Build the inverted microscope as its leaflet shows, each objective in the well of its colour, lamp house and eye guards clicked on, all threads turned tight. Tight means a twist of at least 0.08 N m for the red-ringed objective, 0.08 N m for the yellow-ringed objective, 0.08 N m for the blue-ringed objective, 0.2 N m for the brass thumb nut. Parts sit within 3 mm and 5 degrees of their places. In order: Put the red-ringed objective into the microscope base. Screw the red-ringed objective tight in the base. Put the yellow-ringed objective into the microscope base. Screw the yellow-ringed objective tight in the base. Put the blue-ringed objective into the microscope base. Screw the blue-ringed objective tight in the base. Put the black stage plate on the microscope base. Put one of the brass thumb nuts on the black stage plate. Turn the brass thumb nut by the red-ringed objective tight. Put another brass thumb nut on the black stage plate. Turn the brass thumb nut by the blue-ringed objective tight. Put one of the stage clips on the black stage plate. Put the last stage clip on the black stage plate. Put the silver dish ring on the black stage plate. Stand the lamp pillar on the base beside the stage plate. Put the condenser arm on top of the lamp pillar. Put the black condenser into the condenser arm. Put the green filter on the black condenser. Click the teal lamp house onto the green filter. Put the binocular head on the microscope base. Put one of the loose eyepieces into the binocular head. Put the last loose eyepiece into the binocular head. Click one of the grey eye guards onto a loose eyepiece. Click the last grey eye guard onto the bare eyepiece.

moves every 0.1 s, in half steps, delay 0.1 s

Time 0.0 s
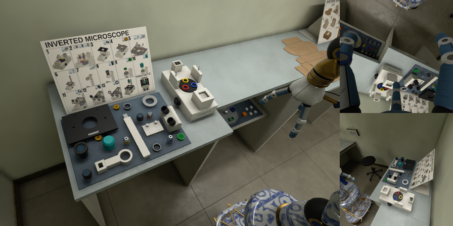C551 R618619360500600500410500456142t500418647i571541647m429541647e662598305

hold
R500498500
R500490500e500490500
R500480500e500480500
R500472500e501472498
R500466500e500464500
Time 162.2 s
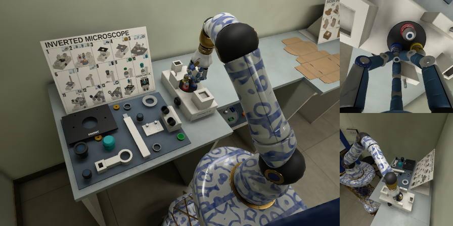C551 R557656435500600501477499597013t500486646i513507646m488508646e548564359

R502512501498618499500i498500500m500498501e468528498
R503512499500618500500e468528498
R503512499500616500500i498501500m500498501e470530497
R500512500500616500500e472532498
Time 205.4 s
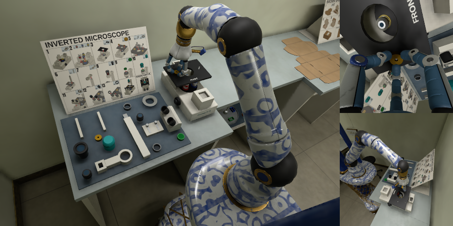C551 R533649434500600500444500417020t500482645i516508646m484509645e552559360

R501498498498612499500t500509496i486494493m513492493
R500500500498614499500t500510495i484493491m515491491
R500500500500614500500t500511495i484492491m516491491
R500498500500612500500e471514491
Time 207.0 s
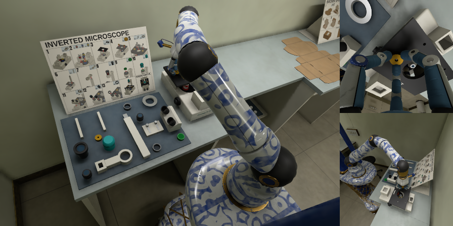C551 R533649434500600500586500551020t500482645i516508645m485509645e530574353

R502498501500614500500i483493491m515490492
R501498498500614500500
R501498498500614500500e483524498
R501498498498612499500
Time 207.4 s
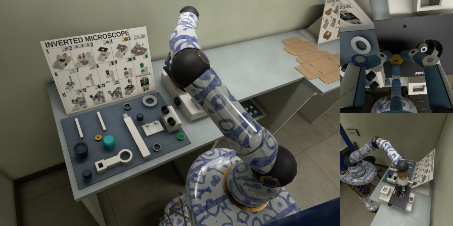C551 R533649434500600500594500466020t500482645i516508645m484508646e526580353

R500498500500612500500
R500498500500614500500e487524500
R501498498500606500500
R500498500500564500500
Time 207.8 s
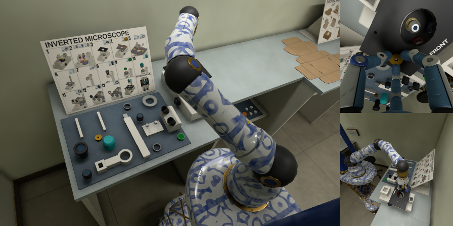C551 R533649434500600500545500411020t500482645i515509645m484508646e524584353

R501498498500522500500
hold
hold
Rt500508496i488494494m512493494
Rt500503499i496498498m504498498
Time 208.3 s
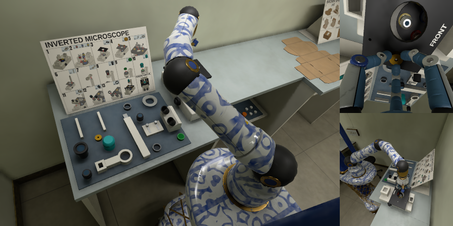C551 R533649434500600500528500404023t500480646i517509646m483509646e523585353

Rt500499500i501500500m499500500
Rt500499500i501501500m499501500
Rt500498500i501501500m499501500
Rt500498500i502501500m498501500
Ri502501500m498501500
hold
Rt500499500i502502500m498502500
Rt500498500i502502500m498502500
R500500500500492500500t500498501i502502501
R500498500500452500500t500498501e504494502
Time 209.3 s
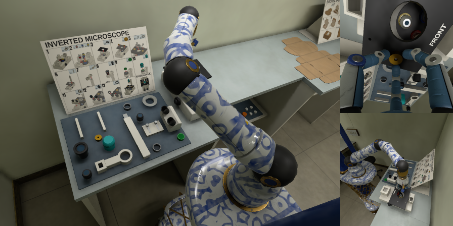C551 R533649434500600500529500404030t500477646i520512646m479511646e523585353

R500494500500408500500
R500494500502390501500i501500500m500501500e512478499
R500496500502388501500
R500498500501388498500
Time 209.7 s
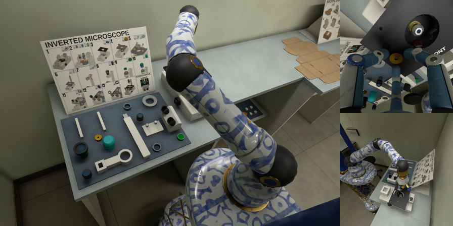C551 R533648434500600501583501444033t500475647i521512647m479512646e525580353

R500498500501386498500e513478502
R500500500500386500500
R500500500500386500500e514480502
R502498501500388500500
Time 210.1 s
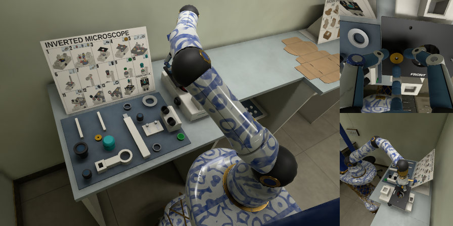C551 R533648434500600501596500527033t500475647i522512647m479512646e529575353

R501500498500388500500
R500500500500386500500e519478502
R500500500500386500500
R500500500500388500500
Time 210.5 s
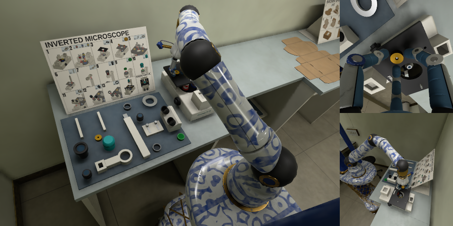C551 R533648434500600500541500591033t500475647i522512647m479512646e533570354

R500498500500388500500e521480503
R500498500500386500500
R500500500500386500500
R500500500500388500500e522484504
